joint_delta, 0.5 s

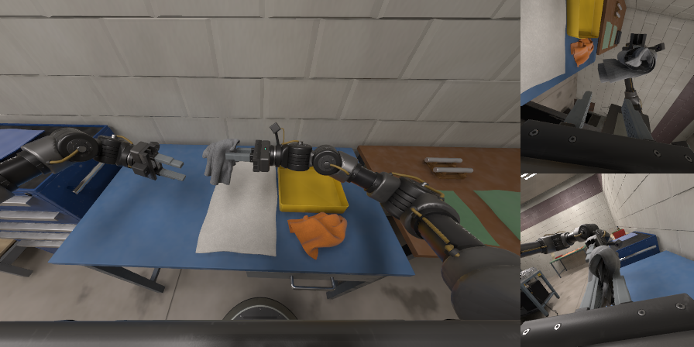R joints 58 24 -67 100 -20 13 -108, 531 90 1160, 6 100 1, 98 -6 -17, 17. L joints 72 61 -77 94 -43 60 136, 485 241 1133, -20 -96 -22, -3 -22 98, 50. Torso joints 821. Base. Head 0 48. Camera 130 -1 1515, 67 0 -74, 0 -100 0

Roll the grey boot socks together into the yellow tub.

R426577588504480512816493 L657441306531372422223499 T501 B500500500
